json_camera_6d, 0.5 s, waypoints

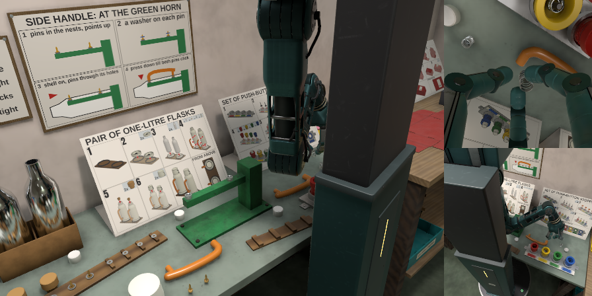R 318 0 1152, 5 90 44, -81 30 -51, 17, tips 0 -16 152, 15 9 152, -16 9 152. Base. Camera 1391, -5 -90 -44
{"arm": {"position": [0.318, 0.000, 1.152], "rotation": [0.591, 0.332, -0.735, -0.805, 0.297, -0.514], "gripper": 0.017, "thumb": [0.000, -0.016, 0.152], "index": [0.015, 0.009, 0.152], "middle": [-0.016, 0.009, 0.152]}, "base": [0.000, 0.000, 0.000]}

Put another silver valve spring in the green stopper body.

{"arm": {"position": [0.427, 0.008, 1.136], "rotation": [0.438, 0.374, -0.817, -0.897, 0.242, -0.370], "gripper": 0.015, "thumb": [0.000, -0.017, 0.151], "index": [0.013, 0.008, 0.151], "middle": [-0.014, 0.008, 0.151]}, "base": [0.000, 0.000, 0.000]}
